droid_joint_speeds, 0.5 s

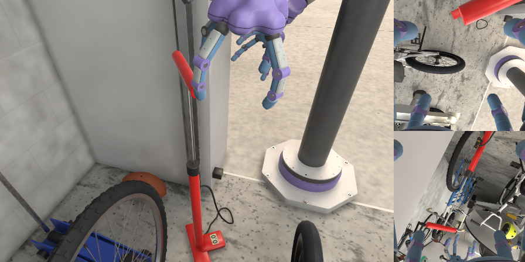R joints -51 -7 121 50 -23 -127, 350 -179 745, 82 21 -54, -11 97 21, 195, tips 0 -110 179, 109 0 179, 0 109 179, -109 0 179. L joints 49 -2 63 59 -137 153, 741 208 945, 6 -13 -99, 13 -98 13, 161, tips 0 93 179, 88 0 179, 0 -88 179, -88 0 179. Camera 1031 576 1186, -36 -69 -63, -86 50 -4

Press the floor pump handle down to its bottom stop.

[0.00, 0.00, 0.00, 0.00, 0.00, 0.00, 0.00, 0.000, 0.000, 0.000, 0.000, 0.000, 0.000, 0.000, 0.000, 0.000, 0.000, 0.000, 0.000, -0.06, -0.20, 0.16, -0.03, 0.24, 0.38, 0.35, 0.000, -0.028, 0.000, -0.036, 0.000, 0.000, 0.000, 0.036, 0.000, 0.036, 0.000, 0.000]
